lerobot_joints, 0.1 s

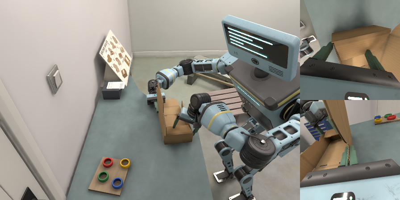R joints 89 55 -62 84 -25 55 -88, 589 -205 49, 18 98 -13, 98 -18 -3, 2. L joints 127 17 -87 101 -99 84 -38, 519 -12 60, 24 -15 -96, 81 -52 28, 95. Torso joints 305. Base. Camera 906 652 864, -23 -74 -63, -95 31 -2
{"right_j1.pos": 88.5, "right_j2.pos": 55.0, "right_j3.pos": -62.4, "right_j4.pos": 83.7, "right_j5.pos": -25.0, "right_j6.pos": 54.8, "right_j7.pos": -88.4, "right_grip.pos": 2, "left_j1.pos": 126.9, "left_j2.pos": 17.0, "left_j3.pos": -86.8, "left_j4.pos": 100.7, "left_j5.pos": -99.2, "left_j6.pos": 83.6, "left_j7.pos": -38.1, "left_grip.pos": 87, "t1.pos": 304.8, "forward.pos": 0.0, "left.pos": 0.0, "turn_left.pos": 0.0}

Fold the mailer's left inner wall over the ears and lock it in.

{"right_j1.pos": 88.5, "right_j2.pos": 54.7, "right_j3.pos": -62.2, "right_j4.pos": 83.3, "right_j5.pos": -24.7, "right_j6.pos": 55.7, "right_j7.pos": -88.7, "right_grip.pos": 0, "left_j1.pos": 126.8, "left_j2.pos": 17.1, "left_j3.pos": -87.1, "left_j4.pos": 100.3, "left_j5.pos": -98.5, "left_j6.pos": 83.9, "left_j7.pos": -40.7, "left_grip.pos": 87, "t1.pos": 304.8, "forward.pos": -0.1, "left.pos": 0.1, "turn_left.pos": 0.0}
